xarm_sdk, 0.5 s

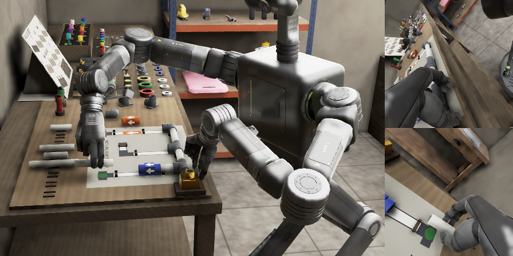R 558 -168 923, 3 -1 -100, 44 90 0, 16, tips 15 30 124, 23 61 126, 6 61 125, -10 42 57, -22 42 52. L 311 -24 894, 18 -9 -98, 43 90 0, 52, tips 15 -14 125, 24 -80 126, 6 -80 125, -10 -40 66, -22 -39 59. Base. Camera 1094 1047 1571, -53 -76 -38, -82 57 2
right.set_servo_cartesian([558.5, -168.3, 923.3, 179.9, 1.7, 153.7])
right.set_gripper_position(138)
right.move_thumb(15.3, 30.3, 124.1)
right.move_index(23.5, 60.7, 125.5)
right.move_middle(5.8, 61.1, 125.0)
right.move_ring(-10.3, 42.5, 57.0)
right.move_little(-21.7, 41.7, 52.0)
left.set_servo_cartesian([310.9, -24.2, 894.1, -179.8, 11.8, 154.4])
left.set_gripper_position(457)
left.move_thumb(15.0, -13.6, 124.6)
left.move_index(23.7, -80.4, 125.5)
left.move_middle(6.4, -80.0, 125.4)
left.move_ring(-9.7, -40.0, 66.1)
left.move_little(-21.7, -39.0, 59.4)
base.move(0.0, 0.0, 0.0)

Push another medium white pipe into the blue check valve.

right.set_servo_cartesian([493.7, -151.3, 902.9, 179.7, 2.0, 153.9])
right.set_gripper_position(8)
right.move_thumb(16.1, 39.9, 121.3)
right.move_index(22.6, 55.6, 123.8)
right.move_middle(5.6, 56.2, 123.4)
right.move_ring(-10.6, 42.7, 56.4)
right.move_little(-21.7, 41.3, 50.6)
left.set_servo_cartesian([310.9, -24.2, 894.0, -179.8, 11.8, 154.4])
left.set_gripper_position(461)
left.move_thumb(14.7, -13.1, 124.8)
left.move_index(23.7, -80.5, 125.5)
left.move_middle(6.4, -80.3, 125.3)
left.move_ring(-9.7, -40.7, 65.3)
left.move_little(-21.6, -39.0, 59.4)
